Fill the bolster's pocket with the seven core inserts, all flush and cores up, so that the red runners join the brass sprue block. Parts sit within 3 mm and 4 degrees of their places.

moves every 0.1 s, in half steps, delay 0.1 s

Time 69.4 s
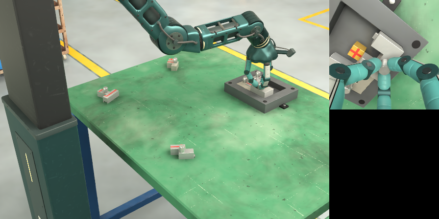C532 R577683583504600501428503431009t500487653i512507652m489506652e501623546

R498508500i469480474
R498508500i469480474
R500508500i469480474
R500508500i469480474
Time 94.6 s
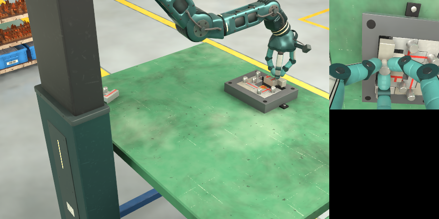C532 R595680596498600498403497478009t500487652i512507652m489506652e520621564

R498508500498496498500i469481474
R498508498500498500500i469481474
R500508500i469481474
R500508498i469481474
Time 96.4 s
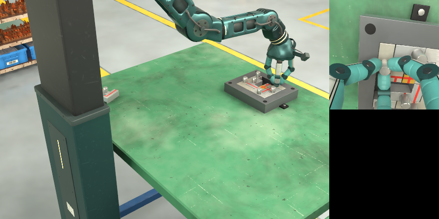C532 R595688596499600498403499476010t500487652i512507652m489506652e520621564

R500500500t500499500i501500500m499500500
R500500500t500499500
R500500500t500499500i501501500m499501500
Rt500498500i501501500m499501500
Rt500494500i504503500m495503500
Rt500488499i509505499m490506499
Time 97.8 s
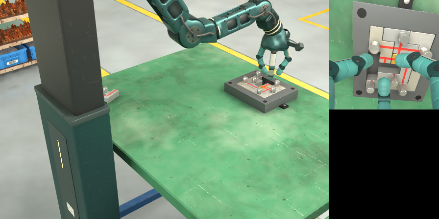C532 R586679596500600498403499474035t500474653i523513653m478513652e514625562

R366494501498494502500
R366498501500494502500
R364502501498494502500
R364502507496494504500
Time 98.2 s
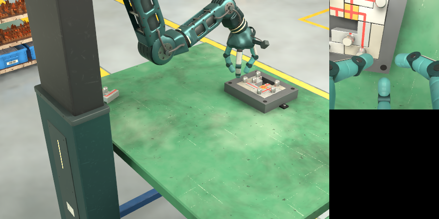C532 R557677596500600498405499470035t500474653i523513653m478513652e492635555

R366502517498494504500
R375502543500492502500
R385502564502488500500
R390502574504486500500
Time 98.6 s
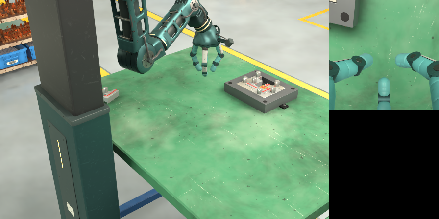C532 R530677603500600497407499464035t500474653i523513653m478513652e478638546

R388504574504484500500
R379504565504484502500
R373504551504484502500
R371502531502484502500
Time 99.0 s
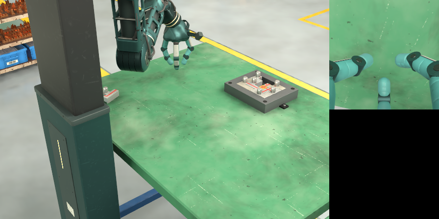C532 R505678617501600500411501454035t500474653i523513653m478513652e475638547

R368502513500484502500
R368504491500484504500
R369504471500486504500
R375504453498486504500
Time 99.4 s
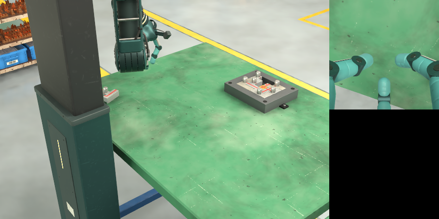C532 R476678618501600500417501444035t500474653i523513653m478513652e473638546

R381504441498486502500
R388506426500488502500
R402510422500490502500
R435518439498492502500
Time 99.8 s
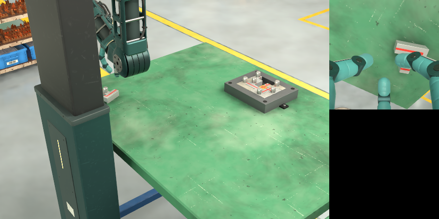C532 R452679604501600501423501436035t500474653i523513653m478513652e474638541

R465522463498494502500
R488516482
hold
hold
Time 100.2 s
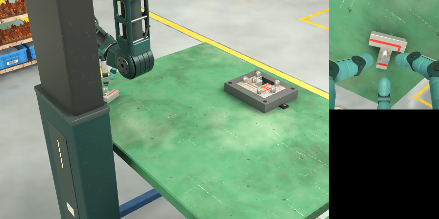C532 R445682596500600500425500434035t500474653i523513653m478513652e477638539

R498500500
R498506500t500504500i497498500m503499500
R498524500t500505500i495497500m504498500
R498540500t500505500
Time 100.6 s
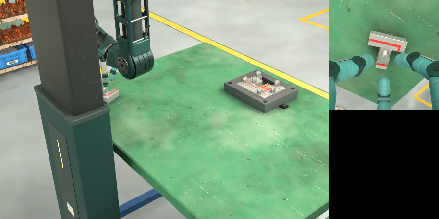C532 R445684597500600500425500434032t500476653i521512653m479512652e477638539

R498540498t500505500i495497500m504498500
R500530498t500505500i495497500m504498500
Rt500505500i495497500m504498500
R502504500t500505500i495497500m504498500
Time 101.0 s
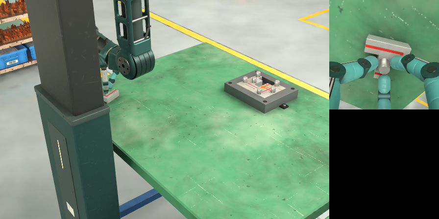C532 R444691596500600500425500434020t500482653i515509653m483510652e477638538

Rt500505500i495497500m504498500
R500500500t500505500i499499500m504498500
Rt500501500i498499499m501500500
Rt500511494i485491491m513492492
Rt500519489i475486483m522487485
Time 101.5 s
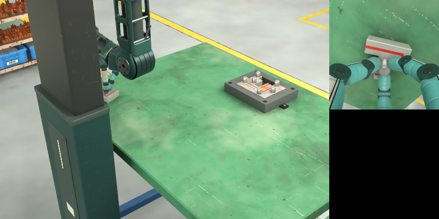C532 R444691596500600500425500434013t500486654i513508653m486508653e477638538

Rt500519488i475486482m523487484
Rt500518489i476486483
hold
hold
R500468500
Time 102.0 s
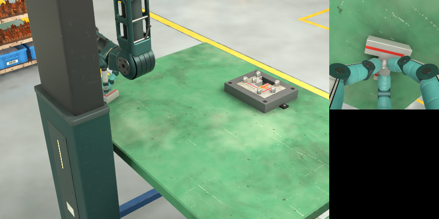C532 R444691596500600500425500434010t500488652i511507652m488507652e478638538

R504440506500504500500
R525438527504526504500t500520488i473485480m525486482
R549450551506552508500t500522486i471483477m527484479
R567462563510564510500t500525484i468482474m530483476
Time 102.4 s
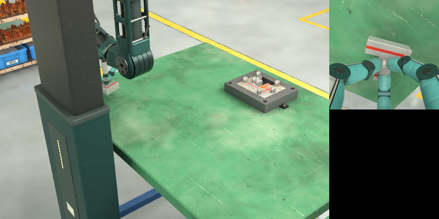C532 R447682599499600501420500440010t500488652i511507652m488507652e476638539

R577476560512566512500m530483477
R583486552516566514500
R587488544518566514500
R591490534520566514500
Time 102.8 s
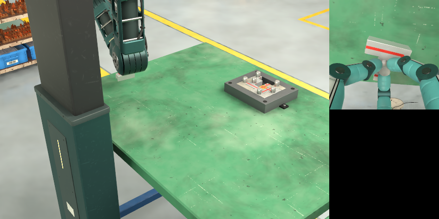C532 R462677612492599512402494484009t500488652i511507652m488507651e473638543

R591492528522568514500
R590492520522568512500
R588492514522568512500
R586494504524568513500
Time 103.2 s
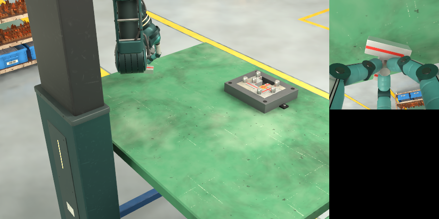C532 R482675619492594532407482531009t500488652i511507652m488507651e474638543

R586494496524568513500
R580494484522570514500
R574494476522570516500
R569494472524570515500
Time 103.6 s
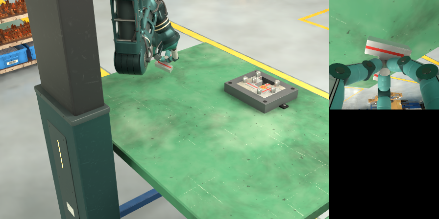C532 R501674619503587549436464568009t500488652i511507652m488507651e474638541

R568494477524570515500
R566496483524572517500
R568496489524572517500
R568494491522570518500
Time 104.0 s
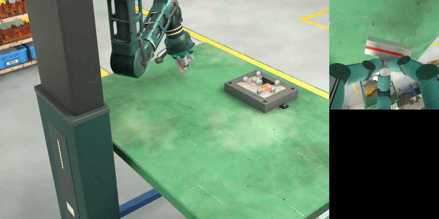C532 R516674615522579558484444581009t500488652i511507652m488507651e473638539

R566494493522570520500
R566496495524570521500
R566496495524570521500
R564494493523572524500
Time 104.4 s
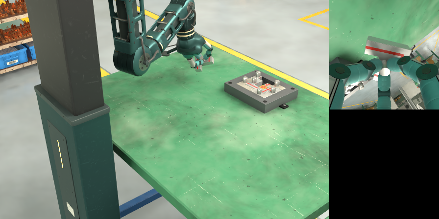C532 R531673613541573554534433566009t500488652i511507652m488507651e475638543

R562494491521570526500
R562494491519570528500
R562494491519570530500
R562494491517568532500
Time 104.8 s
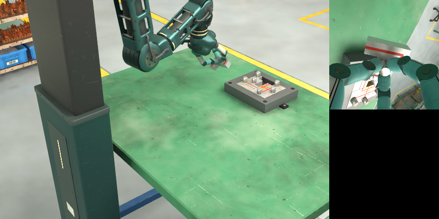C532 R546672611552575540572436526009t500488651i511507652m488507651e483637549

R562494491515568534500m530484477
R562494489511568538500t500523486m530484477
R562494489509566540500m530484477
R562496487507564542500m530484477
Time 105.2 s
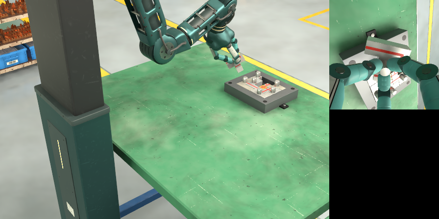C532 R559672609547585522588457478009t500488651i511507652m488507651e495634556

R560496487505564542500m530484477
R558496485503566542500m530484477
R558498485503566540500m530484477
R560502483503568536500m531484477
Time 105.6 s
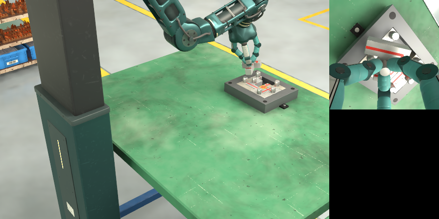C532 R572672606524597506575486435009t500488652i511507652m488507651e513626561

R556506483503566530500t500523485i468482473m531484476
R540514485502548518500m531484476
R520520492502528506500m531484477
R506514496500512500500m531484477
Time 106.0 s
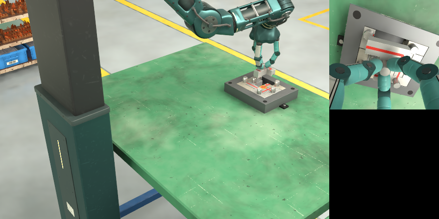C532 R583675602503600502540501408009t500488651i511507652m488507651e527617561

Rm531484477
Rt500523486m531484477
Rm531485477
R500498500m531485477
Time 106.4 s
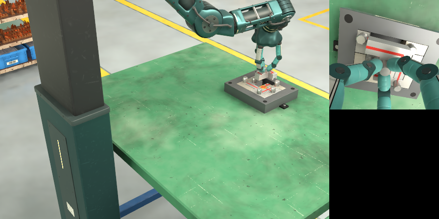C532 R584677602502600502535501406009t500488651i511507652m488507651e527617561

Ri467482473m531485476
R500500500i467482473m531485476
R498504500500498496500i467482473m531485476
R498506500500496494500i467482473m531485477
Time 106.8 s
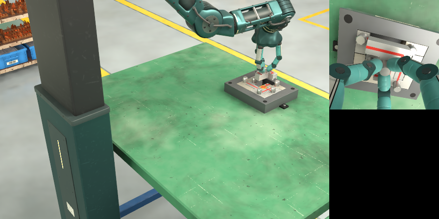C532 R584677602502600502535501406009t500488651i511507652m488507651e527617561

R498508500500494494500i467482473m531485477
R500508500i467482473m531485477
R498510500i467482473m531485477
R500508500i467482473m531485477
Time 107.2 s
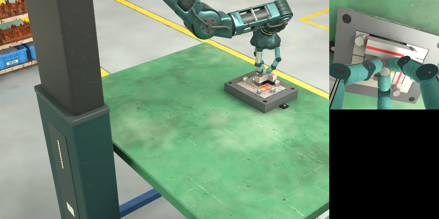C532 R584680602506600501538499408009t500488651i511507652m488507651e526618561

R500508500i467482473m531485477
R500506500i467483473m531485477
R498508500i467483473m531485477
R498508500i467483473m531485477
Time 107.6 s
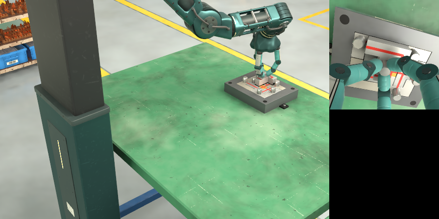C532 R584682602506600501538499408009t500488651i511507652m488507651e526618561

R498508500i467483473m531485477
R500512500i467483473m531485476
R502514500i467483473m531485476
R504514502i468483474m532485476
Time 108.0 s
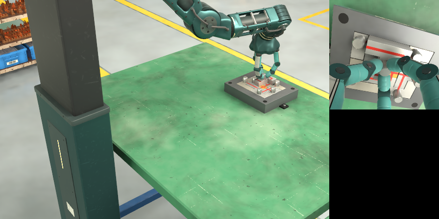C532 R583684602506600502538499408009t500489651i511506652m487507652e526618561

R502514502498500500500i467483474m532485476
R500508502i467483474m532485476
R500506500i467483473m532485476
R500504498i467483473m532485476
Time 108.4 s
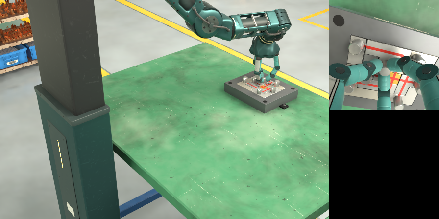C532 R584688602506600501538498408009t500488651i511507652m488507651e526617562

Ri467483473m532485476
R500502500i467483473m532486476
Ri467483473m532486476
Ri467483473m532486476
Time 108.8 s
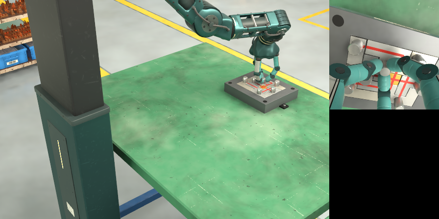C532 R584688602506600501538498408009t500489651i511507652m488507651e527617562

R500504500t500518490i472486480m526488483
Rt500507497i488494494m511495495
R500502500t500499500i500500501m500500501
Rt500499500i501500500m499500500
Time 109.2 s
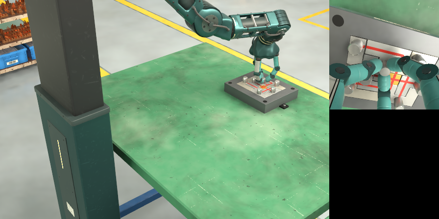C532 R584688602506600501538498408011t500488652i512507653m487507652e527617562

R500502500t500498499i501501499m499501499
R500500500t500498499i501501499m499501499
R500498500t500495499i505503499m496502499
R500496500t500490500i510506499m490506500
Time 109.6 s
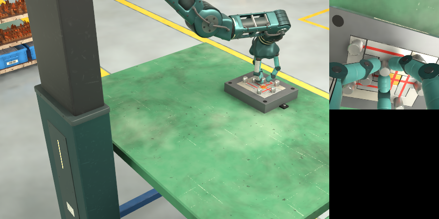C532 R584688602506600501538498408016t500485651i514508653m485509652e527617562

R500494500t500491501i508505500m491505501
R498482500t500493501m495503501
R498464500t500497501m500500501
R500440500
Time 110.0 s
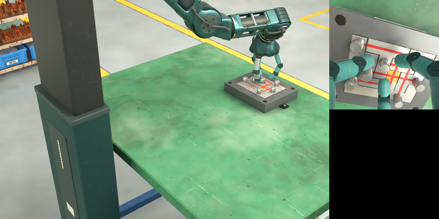C532 R584685602506600501538498408035t500475652i522513652m477513652e526617562

R500424500
R500424500
R500434500
R500460500
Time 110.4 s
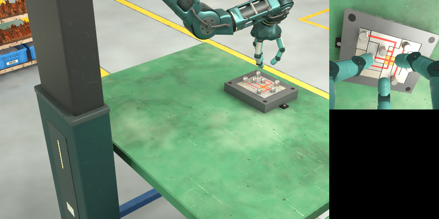C532 R584669602507600501538498408035t500474652i522513652m478513653e525618561

hold
R500500500
hold
hold
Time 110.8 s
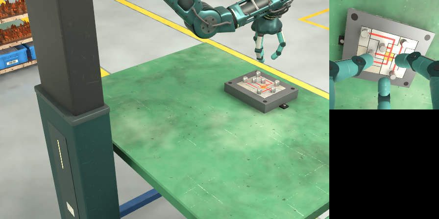C532 R584666602506600501538498408035t500474652i522513652m478513653e526618561

hold
hold
hold
hold
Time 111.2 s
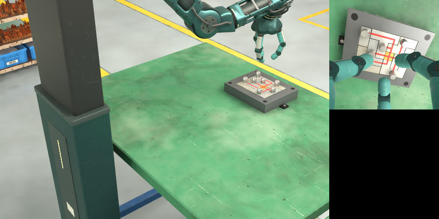C532 R584666602506600501538498408035t500474652i522513652m478513653e526618561

hold
hold
hold
hold
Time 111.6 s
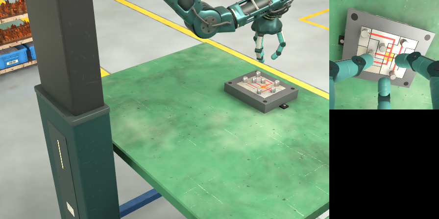C532 R584666602506600501538498408035t500474652i522513652m478513653e526618561

done
